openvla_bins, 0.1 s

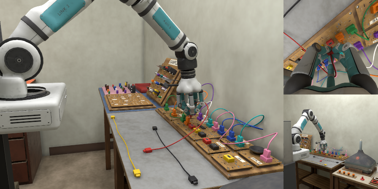R 205 73 958, 12 96 25, 96 -18 20, 6, tips 0 -11 144, 14 0 141, 6 9 141, -6 9 141, -14 -2 141. Base. Camera 373, 0 -98 -22

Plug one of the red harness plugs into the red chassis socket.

129 131 129 128 128 128 46 128 128 128 128 128 128 128 128 128 128 128 128 128 128 128 128 128 128
